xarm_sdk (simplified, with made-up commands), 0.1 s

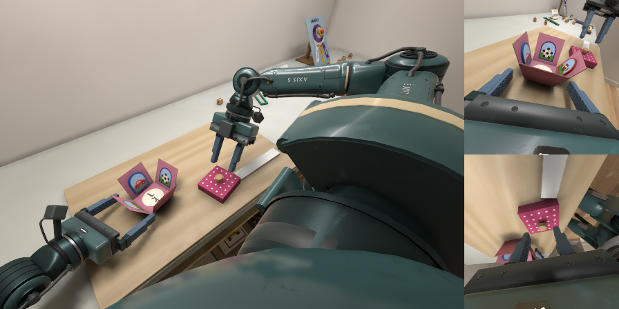R 316 -350 88, -1 50 -86, -100 -4 -1, 46. L 428 -129 42, 15 -93 -34, -99 -16 0, 110. Base. Head -54 45. Camera 78 -66 483, 42 -57 -70, -80 -59 0
right.set_servo_cartesian([316.5, -349.5, 88.2, -179.2, 30.3, -87.6])
right.set_gripper_position(358)
left.set_servo_cartesian([427.9, -129.3, 42.1, 179.9, -70.3, -80.7])
left.set_gripper_position(850)
base.move(0.0, 0.0, 0.0)
head.move(-53.5, 44.6)

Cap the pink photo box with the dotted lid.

right.set_servo_cartesian([315.9, -346.3, 83.6, -179.2, 30.3, -87.6])
left.set_servo_cartesian([427.6, -131.0, 41.8, 179.1, -69.8, -80.7])
base.move(-0.1, -0.1, 0.0)
